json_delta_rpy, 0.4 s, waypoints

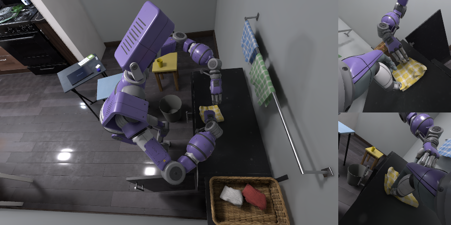R 438 -39 824, 0 25 -97, 1 97 25, 0, tips 14 36 125, 17 50 125, 3 50 126, -12 47 122. L 492 70 882, 5 -23 -97, 1 97 -23, 40, tips 15 -19 124, 21 -74 125, 4 -75 125, -12 -75 122. Base. Camera 349 -537 1750, -14 52 -84, 99 3 -15

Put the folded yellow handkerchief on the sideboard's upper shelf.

{"right": {"position": {"x": -0.1, "y": 0.1, "z": -0.2}, "rotation": {"roll": 0.1, "pitch": 0.0, "yaw": 0.0}, "thumb": {"thumb_x": 3.8, "thumb_y": 26.7, "thumb_z": -10.9}, "index": {"index_x": 2.3, "index_y": -13.7, "index_z": -5.4}, "middle": {"middle_x": 1.7, "middle_y": -7.6, "middle_z": -3.8}, "ring": {"ring_x": 0.0, "ring_y": 0.6, "ring_z": -0.1}}, "left": {"position": {"x": 39.6, "y": -45.8, "z": -7.3}, "rotation": {"roll": 8.0, "pitch": 2.1, "yaw": 0.1}, "thumb": {"thumb_x": -0.1, "thumb_y": -0.5, "thumb_z": -0.2}, "index": {"index_x": -0.1, "index_y": 0.1, "index_z": -0.1}, "middle": {"middle_x": 0.0, "middle_y": -0.1, "middle_z": 0.0}, "ring": {"ring_x": 0.0, "ring_y": -0.1, "ring_z": 0.0}}, "base": {"forward": 0.1, "left": 0.0, "turn_left": 0.0}}
